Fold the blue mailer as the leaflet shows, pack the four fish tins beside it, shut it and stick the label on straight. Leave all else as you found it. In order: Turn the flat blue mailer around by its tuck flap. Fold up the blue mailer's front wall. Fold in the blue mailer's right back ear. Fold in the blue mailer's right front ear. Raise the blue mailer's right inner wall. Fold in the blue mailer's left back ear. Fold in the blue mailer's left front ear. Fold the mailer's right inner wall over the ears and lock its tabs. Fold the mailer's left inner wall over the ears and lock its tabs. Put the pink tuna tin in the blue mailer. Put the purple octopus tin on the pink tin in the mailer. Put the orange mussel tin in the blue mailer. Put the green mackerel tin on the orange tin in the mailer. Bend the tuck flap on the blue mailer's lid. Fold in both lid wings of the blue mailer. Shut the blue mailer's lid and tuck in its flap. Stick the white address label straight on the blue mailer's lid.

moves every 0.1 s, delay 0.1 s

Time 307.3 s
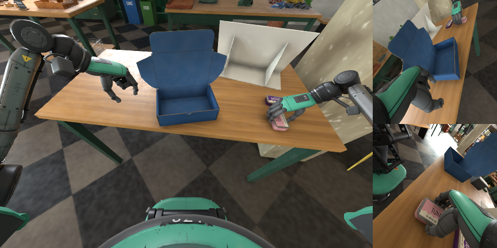C555 R604612336500600500400500509058t515509624i521582626m504582626r488581622l472581609e614564256 L448574332500600500421500438028t515483624i515423626m506456575r490460566l479461560e392573259 E500546

Ri500495500m500501500r500495500l500495500
Rt500502500i500500499m500499500r500500499l500498500
Rt500511500i500498500m500497500r500499500
Rt501520498i500494499m500495499r500499500l500501500
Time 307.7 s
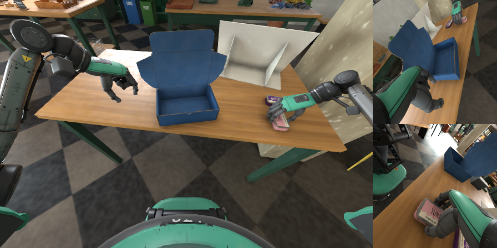C555 R604612336500600500400500509057t515509624i521581625m504581626r488580621l472577609e614564256 L448574332500600500421500438028t515483624i515423626m506456575r490460566l479461560e392573259 E500546

Rt501524497i500489499m500494499r500497500
Rt501522497i500488499
Rt501522497i500486499m500492499l500498500
Ri500486498
hold
Rm500493498r500496499
hold
R500497499t500523496
R499480500
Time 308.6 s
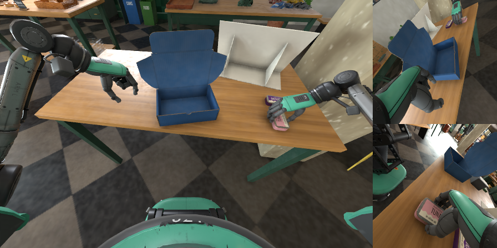C555 R604612336500600500400500509054t516511624i521580625m504580625r487579621l472576609e614564256 L448574332500600500421500438028t515483624i515423626m506456575r490460566l479461560e392573259 E500546

R496460501
R483454504500499500500
R466464505499497500500
R453478508499496500500
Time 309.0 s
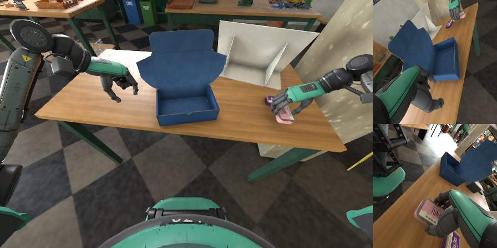C555 R599599337500600500400500509054t516511624i521580625m504580625r487579621l472576609e615561257 L448574332500600500421500438028t515483624i515423626m506456575r490460566l479461560e392573259 E500546

R447488510500496500500 L500500500
R445493510500496500500
R444493510500496500500
R444493510500496500500
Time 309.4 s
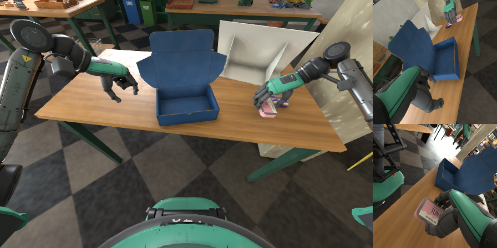C555 R576594341501600499400501502054t516511624i521580625m504580625r487579621l472576609e609565264 L448574331500600499421500438028t515483624i515423626m506456575r490460566l479461560e392573259 E500546

R444494510500496501500
R445494510500496501500
R445493510501496501500
R445493509501496500500
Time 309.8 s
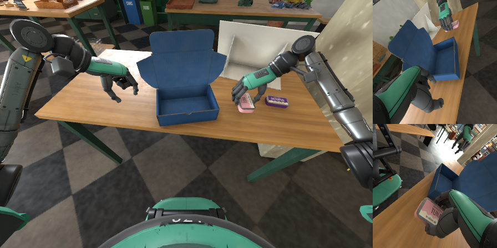C555 R556592344500600499400500497054t516511624i521580625m504580625r487579621l472576609e602567271 L448574331500600500421500438028t515483624i515423626m506456575r490460566l479461560e392573259 E500546

R445494509500496500500t499524497i499488499
R445494510500496500500e471497524
R444493510500496501500e470495524
R445493510501496501500
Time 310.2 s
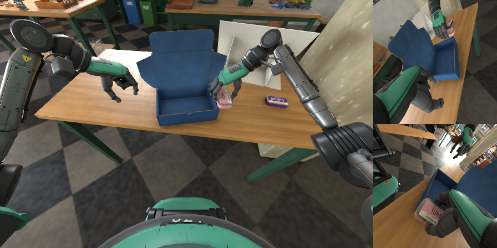C555 R532589348500600499400500491054t515511625i520580626m504580625r487579621l472576609e588566283 L448574331500600500421500438028t515483624i515423626m506456575r490460566l479461560e392573259 E500546

R446496509501496500500
R453509508501496500500
R463526506
R479543503
